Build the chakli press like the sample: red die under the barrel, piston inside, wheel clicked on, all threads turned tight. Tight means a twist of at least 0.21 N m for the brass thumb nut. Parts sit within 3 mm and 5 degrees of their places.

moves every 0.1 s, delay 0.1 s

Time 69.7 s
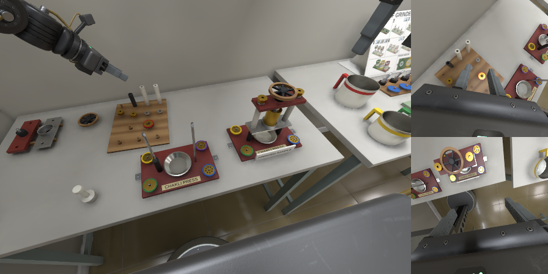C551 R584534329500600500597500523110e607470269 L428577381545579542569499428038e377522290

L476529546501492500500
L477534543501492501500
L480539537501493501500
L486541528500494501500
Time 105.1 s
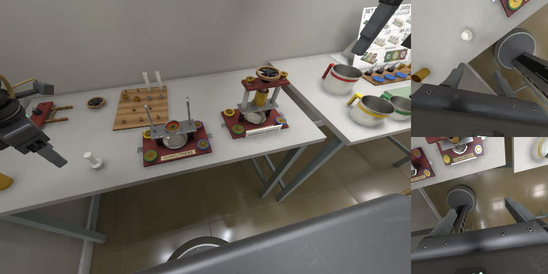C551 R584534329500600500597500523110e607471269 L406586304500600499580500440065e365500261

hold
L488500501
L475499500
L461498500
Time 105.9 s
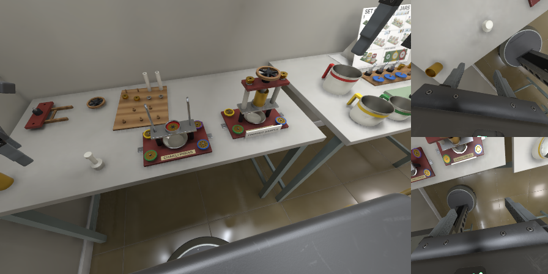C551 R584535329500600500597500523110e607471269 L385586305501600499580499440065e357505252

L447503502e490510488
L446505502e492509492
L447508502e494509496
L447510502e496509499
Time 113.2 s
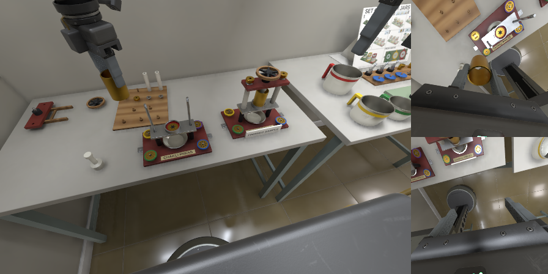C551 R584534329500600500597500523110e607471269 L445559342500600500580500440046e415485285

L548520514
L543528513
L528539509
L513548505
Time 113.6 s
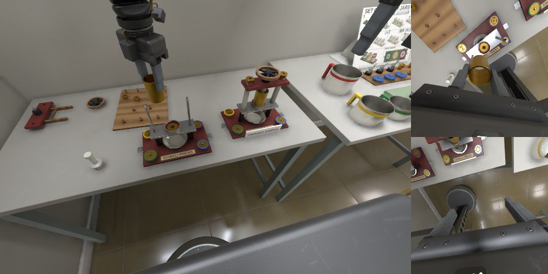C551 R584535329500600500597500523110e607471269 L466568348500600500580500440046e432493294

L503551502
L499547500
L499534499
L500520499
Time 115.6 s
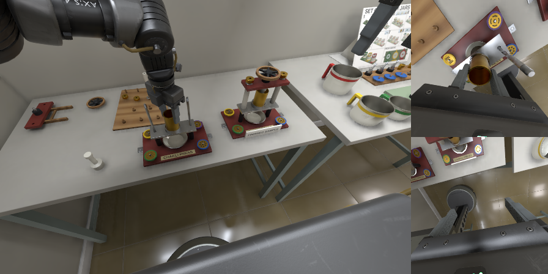C551 R584535329500600500597500523110e607471269 L470599349500600500580500440046e429511305

hold
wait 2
L499495500
L499487500
L500473500
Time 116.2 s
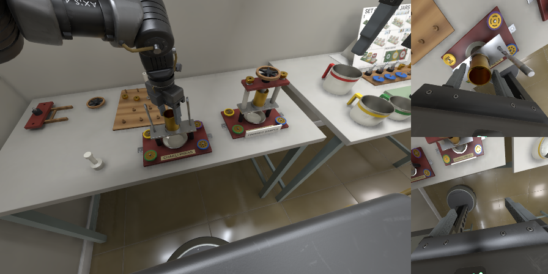C551 R584535329500600500597500523110e607471269 L470599349500600500580500440059e429511305

L500458499
L492453496
L477457490500502500500
L462470485499503500500
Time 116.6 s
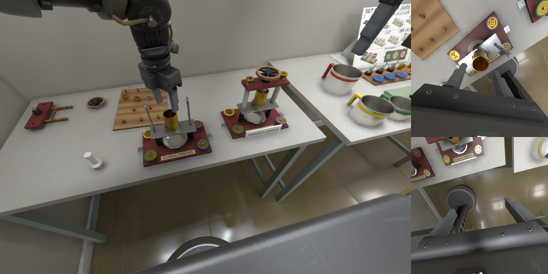C551 R584535329500600500597500523110e607471269 L468583349500600500580500440059e429501300

L451483482499503500500
L447495480500503500482
L448502480500503500500
L448507479500504500500
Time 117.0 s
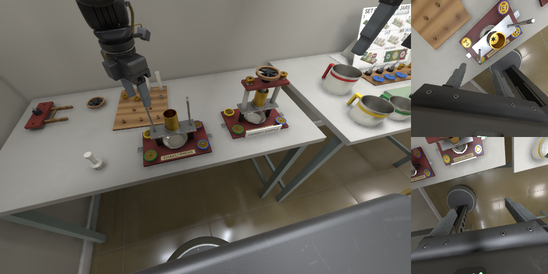C551 R584535329500600500597500523110e607471269 L453574343500600500578500437059e412494292

L449510479499504500500
L450514480499503500500
L450518481500503500500
L452522481500504500500e462510479
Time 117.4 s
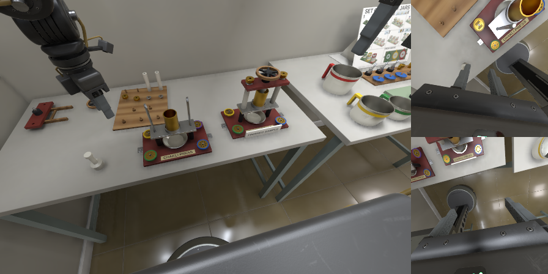C551 R584534329500600500597500523110e607471269 L427579333500600500574500433041e391496284

L454526482500504501500
L460531484500503501500
L468536487500502500500
L477534491499502500500
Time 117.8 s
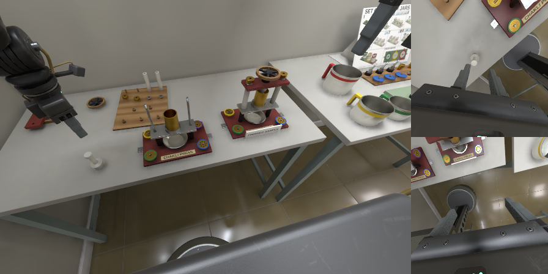C551 R584534329500600500597500523110e607471269 L408590326500600500570500429041e375502276

L489525496
L497514499
hold
L501500500
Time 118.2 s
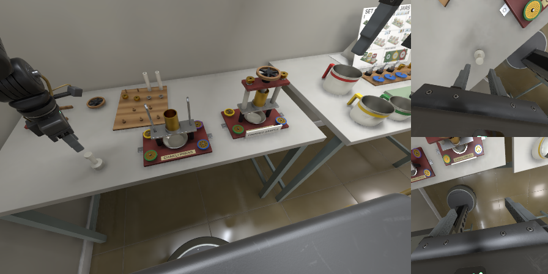C551 R584534329500600500597500523110e607471269 L402601324500600499569499427041e370509276

hold
hold
L500510500
L500521500501500500500
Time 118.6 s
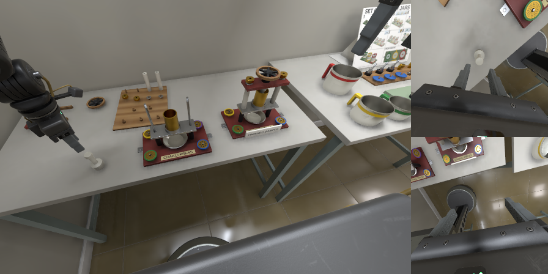C551 R584534329500600500597500523110e607471269 L401602324500600499569500427041e370509276

L500529500e492525507
L500530500
L499524500
L500514500
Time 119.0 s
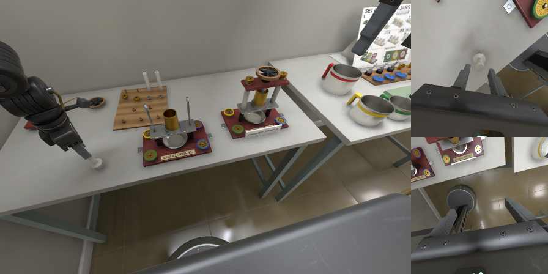C551 R584534329500600500597500523110e607471269 L402612324500600500569500427041e368518279

L501506499
hold
L500500500
L499500501500500500473
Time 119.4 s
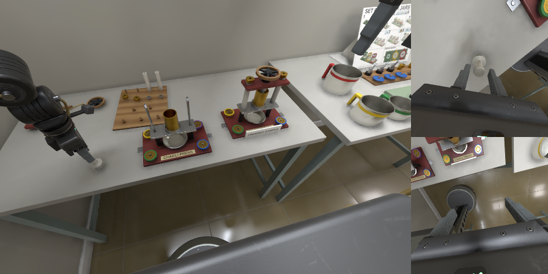C551 R584534329500600500597500523110e607471269 L402616324500600500569500427041e367520280

hold
hold
hold
hold
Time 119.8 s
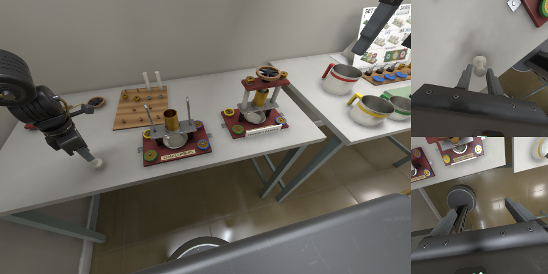C551 R584534329500600500597500523110e607471269 L401616324500600500569500428025e368520280

hold
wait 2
L501491499
L501481499
L505468498500501500500
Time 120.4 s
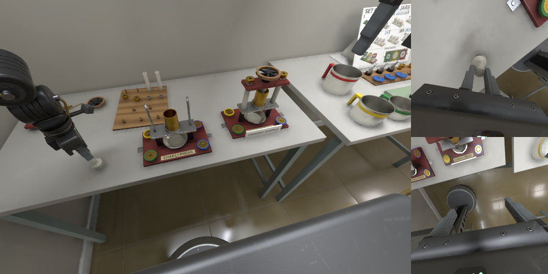C551 R584534329500600500597500523110e607471269 L401616324500600500569500427022e368520279

L510458497500502500500
L519455494500502500500
L527457492499502500500
L533461491499503500500e519471499
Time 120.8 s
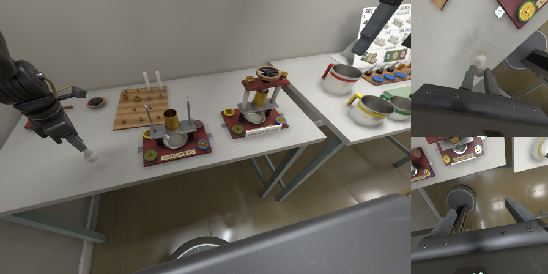C551 R584534329500600500597500523110e607471269 L406599322500600501567501426022e370510276

L537465492e522472501
L541468493500503500500
L544470496500503500500
L545473500500503500500
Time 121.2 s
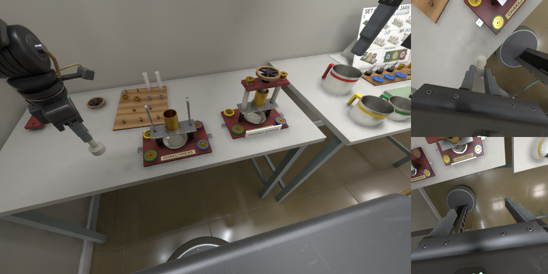C551 R584535329500600500597500523110e607471269 L422584319500600500564500423022e379499276

L546476506500503499500
L546479513500503499500
L545482519500503500500e545485514
L543485526500503500500e552483511
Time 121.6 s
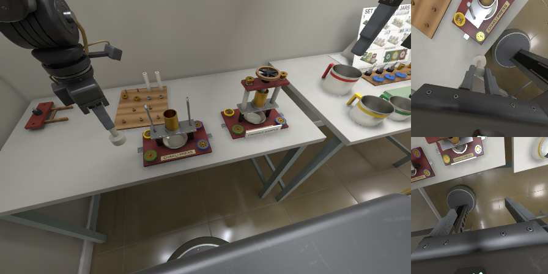C551 R584535329500600500597500523110e607471269 L441573321500600500561500421022e393492281

L540488532500503500500e553488512
L536492537e550498516
L532497540501502500500e549506518
L527504541501503500500e547512519
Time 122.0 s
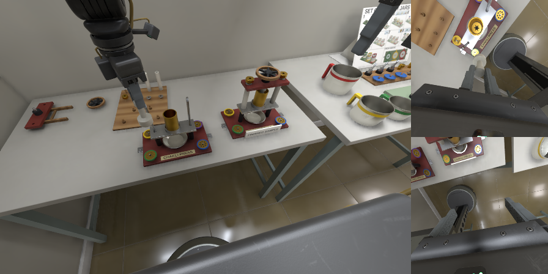C551 R584535329500600500597500523110e607471269 L459567333500600499558500418022e416487287

L523510539e543516518
L515513527
L507514513500501500500
L501509504
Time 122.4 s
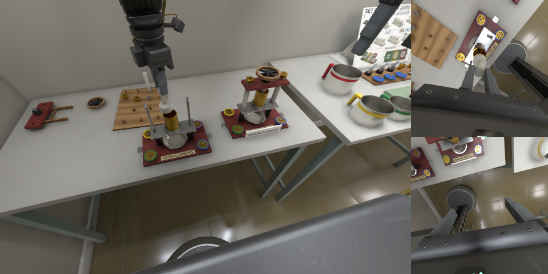C551 R584535329500600500597500523110e607471269 L469570347500600500556500417022e434493294

L498503501
hold
hold
L501504499
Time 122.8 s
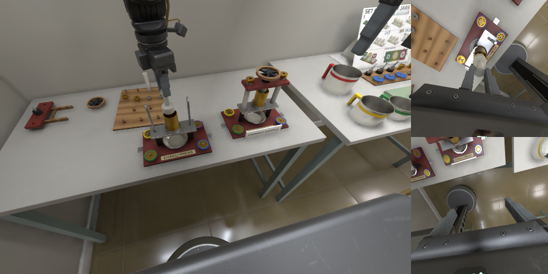C551 R584534329500600500597500523110e607471269 L470573350500600500555500416022e435495295

L501509499
L500510499
L499508500
L500504500
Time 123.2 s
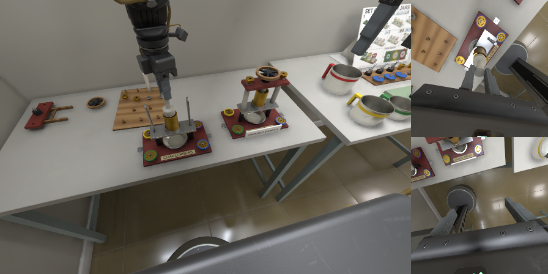C551 R584535329500600500597500523110e607471269 L470576349500600499555500416022e434496296

hold
hold
hold
L499511500
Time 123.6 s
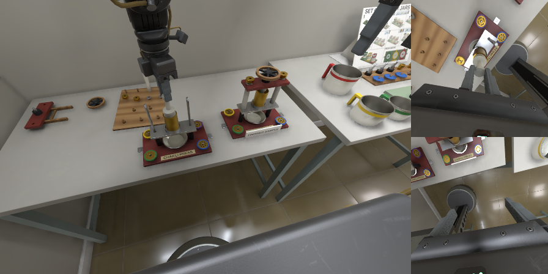C551 R584535329500600500597500523110e607471269 L470577349500600500555500416022e434496297

L499522500
L500529500
L500530500
L500523499
